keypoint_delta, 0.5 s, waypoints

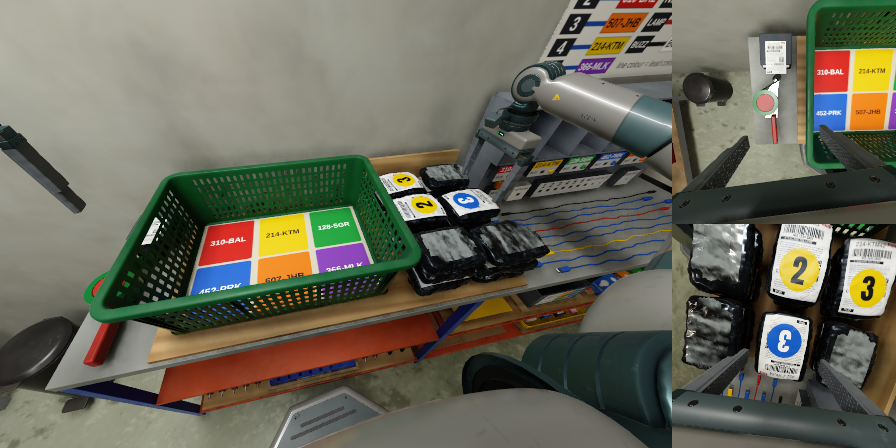R 427 391 544, 0 100 0, -25 0 97, 128. L -518 255 273, 0 100 0, 95 0 31, 128. Base. Head -18 46. Camera 594, 0 72 69, 100 0 0

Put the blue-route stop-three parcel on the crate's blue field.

R504581498497500499502500500 L500500500 B500500500 E501500
